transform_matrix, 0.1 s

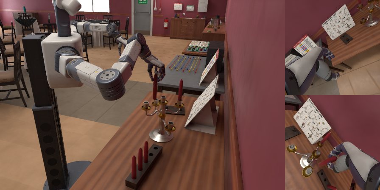R 514 -241 387, 0 0 -100, 99 -14 0, 13, tips 16 30 124, 24 58 125, 7 58 125, -10 43 56, -22 42 51. L 429 400 373, 0 0 -100, -91 42 0, 55, tips 15 -12 125, 24 -82 125, 6 -82 126, -10 -40 66, -21 -39 59. Base. Camera 223 -1291 769, 19 90 -40, 98 -20 2
right matrix: 0.138 0.990 0.001 0.514 0.990 -0.138 -0.002 -0.241 -0.002 0.001 -1.000 0.387; gripper: 0.013; thumb: 0.016 0.030 0.124; index: 0.024 0.058 0.125; middle: 0.007 0.058 0.125; ring: -0.010 0.043 0.056; little: -0.022 0.042 0.051
left matrix: -0.425 -0.905 -0.001 0.429 -0.905 0.425 0.003 0.400 -0.002 0.002 -1.000 0.373; gripper: 0.055; thumb: 0.015 -0.012 0.125; index: 0.024 -0.082 0.125; middle: 0.006 -0.082 0.126; ring: -0.010 -0.040 0.066; little: -0.021 -0.039 0.059
base: 0.000 0.000 0.000

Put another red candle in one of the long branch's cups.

right matrix: 0.090 0.996 0.002 0.531 0.996 -0.090 -0.002 -0.189 -0.002 0.002 -1.000 0.395; gripper: 0.000; thumb: 0.017 0.043 0.120; index: 0.022 0.051 0.123; middle: 0.006 0.054 0.123
left matrix: -0.424 -0.905 0.000 0.429 -0.905 0.424 0.001 0.400 -0.001 0.000 -1.000 0.373; little: -0.022 -0.039 0.059
